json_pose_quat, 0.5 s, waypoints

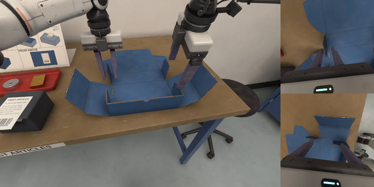R 507 -175 106, 25 0 -97, -97 0 -25, 118. L 581 72 46, -7 0 -100, 3 -100 0, 36. Base. Head -6 46. Camera 150 -9 374, 69 -7 -72, -10 -99 0
{"right": {"position": [0.507, -0.175, 0.106], "rotation": [0.089, -0.701, 0.703, -0.086], "gripper": 0.118}, "left": {"position": [0.581, 0.072, 0.046], "rotation": [0.001, 0.999, 0.017, -0.037], "gripper": 0.036}, "base": [0.000, 0.000, 0.000], "head": [-0.105, 0.803]}

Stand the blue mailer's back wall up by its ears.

{"right": {"position": [0.508, -0.175, 0.104], "rotation": [0.095, -0.699, 0.703, -0.090]}, "left": {"position": [0.597, 0.072, 0.041], "rotation": [-0.001, 1.000, 0.017, -0.019]}, "head": [-0.108, 0.802]}
